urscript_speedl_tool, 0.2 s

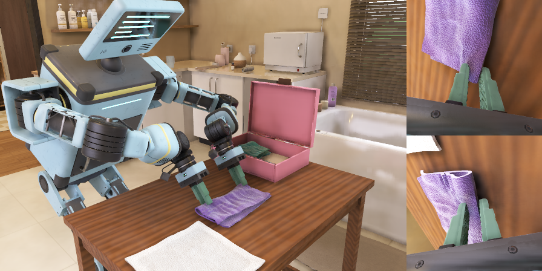R -6 543 976, 45 82 -35, -57 57 59, 16. L 122 544 1104, 40 82 -41, -57 57 60, 15. Base. Camera 1287, -1 31 95, 100 3 0

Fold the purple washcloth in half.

speedl(in_tool([-0.002, 0.002, -0.007, 0.00, 0.00, 0.00]), a=5) # right
rq_move(214) # right
speedl(in_tool([0.000, 0.003, -0.004, 0.00, 0.00, 0.00]), a=5) # left
rq_move(211) # left
set_base([0.000, 0.000, 0.00])
